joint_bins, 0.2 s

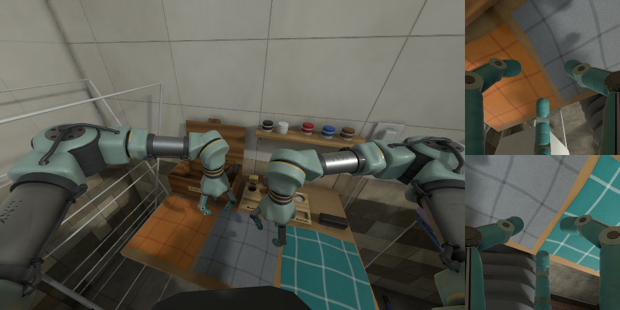R joints 99 38 -97 129 -117 101 -6, 376 -140 131, 0 0 -100, -41 -91 0, 47, tips 0 -33 146, 27 15 145, -27 16 145. L joints 102 17 -103 98 -108 94 -59, 479 29 130, 0 0 -100, -35 -94 0, 56, tips 0 36 147, 31 -18 146, -31 -18 146. Torso joints 346. Base. Head -3 33. Camera 116 -6 581, 83 -5 -55, -6 -100 0

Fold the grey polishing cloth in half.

126 127 125 127 127 125 120 96 128 121 130 137 133 131 118 133 131 126 130 127 134 125 126 133 92 128 127 128 128 128 127 128 128 127 128 128 128 128 128 128
